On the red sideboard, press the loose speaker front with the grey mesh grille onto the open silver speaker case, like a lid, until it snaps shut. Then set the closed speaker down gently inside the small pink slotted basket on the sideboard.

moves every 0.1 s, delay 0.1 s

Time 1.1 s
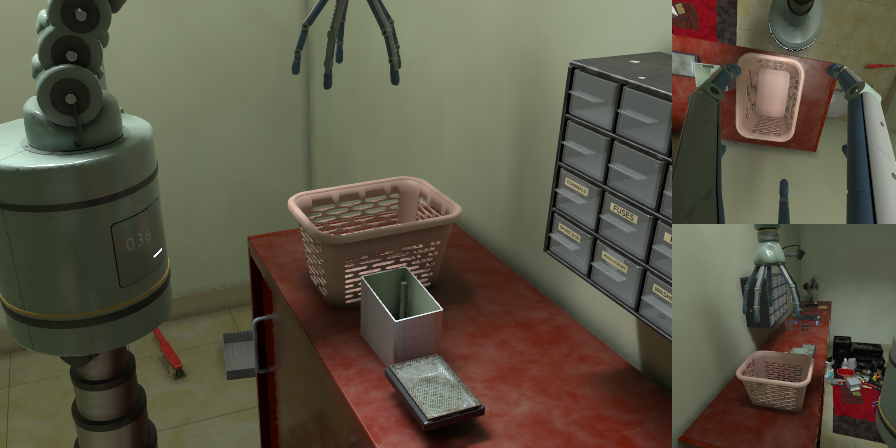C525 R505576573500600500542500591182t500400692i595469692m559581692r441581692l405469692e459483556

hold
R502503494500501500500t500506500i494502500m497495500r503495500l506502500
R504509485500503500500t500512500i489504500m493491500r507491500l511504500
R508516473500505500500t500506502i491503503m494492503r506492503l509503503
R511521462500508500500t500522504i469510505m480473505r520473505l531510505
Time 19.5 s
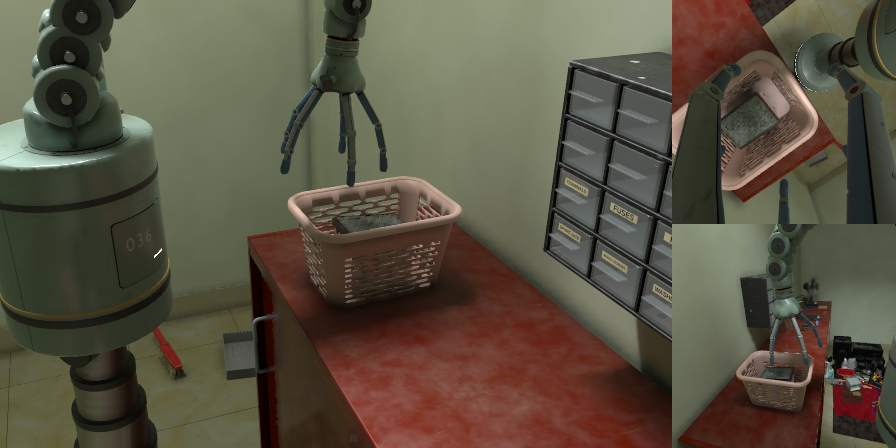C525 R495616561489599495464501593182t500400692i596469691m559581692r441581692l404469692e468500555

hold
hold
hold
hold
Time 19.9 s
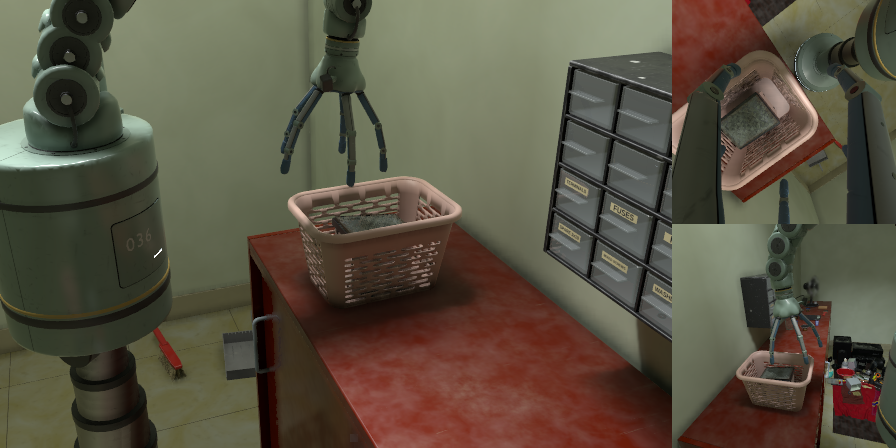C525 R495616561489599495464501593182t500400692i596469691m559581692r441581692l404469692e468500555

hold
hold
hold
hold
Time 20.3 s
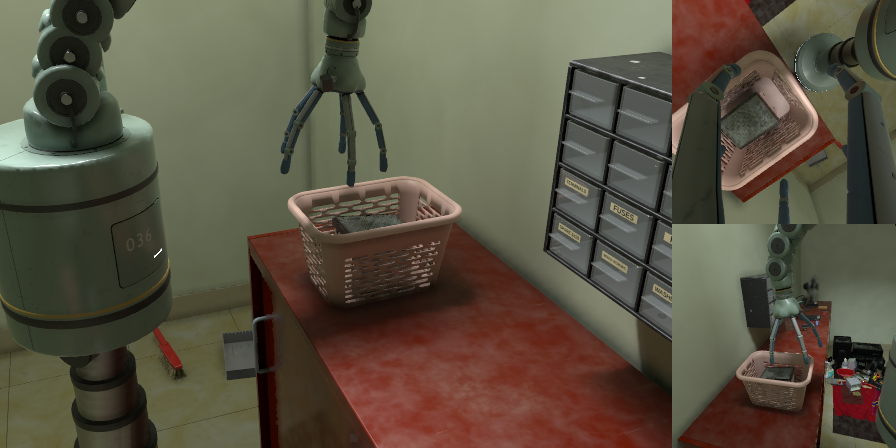C525 R495616561489599495464501593182t500400692i596469691m559581692r441581692l404469692e468500555

done
